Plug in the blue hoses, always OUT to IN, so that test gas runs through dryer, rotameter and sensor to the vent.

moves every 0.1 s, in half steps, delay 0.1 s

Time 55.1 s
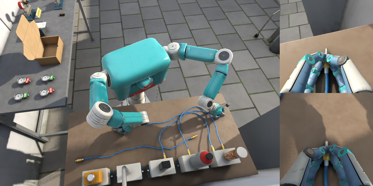C560 R464754327425566490537553576008t500495622i506500623m500516622r484500622e456668317 L640756354575566491537447424005t500503622i506500623m500485623r484500622e628685417

Rt500510494i484500490m500485493r515500493 Lr515500492
R500496500
R500488500 L498488505t500490494
R499478503m500485492 L494478511
R497464503r515500492e490474513 L490458522
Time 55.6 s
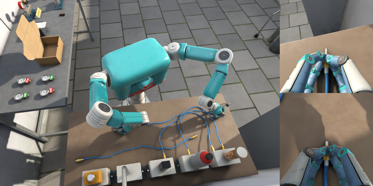C560 R464753327425566490537553576008t500495622i506500623m500516622r484500622e455667318 L640754355575566491537447424006t500503622i507500623m500484623r484500622e628684418

R496452502 L486444532
R491446504500494500500 L477436543498496501500
R485446506500488500500 L469434553500492500500
R479448507501484502500 L463432560500490500500e496460537
R478450510500480500500 L458432564500488500500i482500488m500518490r517500491e495460537
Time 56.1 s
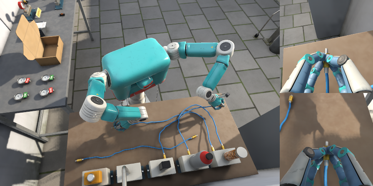C560 R461740328426566485531553579008t500495622i506500623m500516622r484500622e448657322 L633738367575566494540446426006t500503622i507500623m500484623r484500622e629675428

R474452509498478501500 L455432568500486500500e494464536
R474452509498478501500 L455432568500486500500t500488493i480500487m500520489r519500490e489460535
R474450509500478500500 L456432565500488500500t500487491i478500485m500522487r521500488e477440536
R474452509500478500500 L455434566500488500500t500486490i477500483m500523486r522500487e466430537
R474454509500480500500 L456434565500486500500e460430539
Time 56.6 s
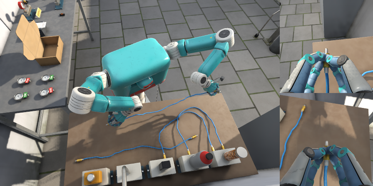C560 R455727330431566469514554583008t500495622i506500623m500516622r484500622e436649328 L622720385576565502548446431005t500502621i507500623m500484623r485500622e624661438

R476456510501482502500 L461440561501488502500e459436540
R482466508501486502500 L472454545501490502500t500487491e466452532
R489478505500490500500 L480470529t500489493i480500487m500520489r518500490e480474520
R496488500 L490484513t500492495i483500490m500517491r514499493
L497492503500498500500
